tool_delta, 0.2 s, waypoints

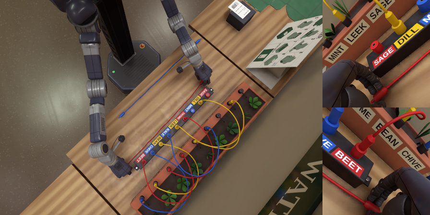R -166 1065 -97, -2 100 -10, 73 -5 -68, 11, tips 15 32 125, 24 58 126, 6 58 126, -10 40 66, -21 39 60. L 246 1060 381, 11 99 1, -71 7 70, 18, tips 15 -35 124, 23 -69 125, 6 -68 126, -10 -40 66, -21 -39 59. Base. Camera 1932, 2 98 20, 100 -2 0

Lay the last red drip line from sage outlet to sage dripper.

R500500501500500500489t501511496i499495498m500497498r500500498l500500498 L501503506498500500497t500497500i500500500m500502499r500500500l500500500 B500500500
